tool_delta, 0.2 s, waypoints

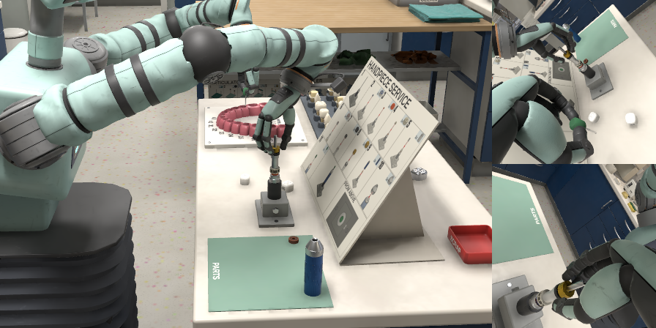R 57 496 1206, 0 100 1, -84 0 -55, 21, tips 13 23 105, 20 56 105, 5 56 106. L 2 458 1413, 0 100 0, -40 0 92, 4, tips 15 -27 90, 16 -48 92, 5 -38 54. Base. Camera 642, 0 40 91, 100 0 0

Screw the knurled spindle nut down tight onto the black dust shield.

R502501499499501393501t500499500i500501500m501500499 L500499500500500499496t500497499i500504498m500501501 B500500500
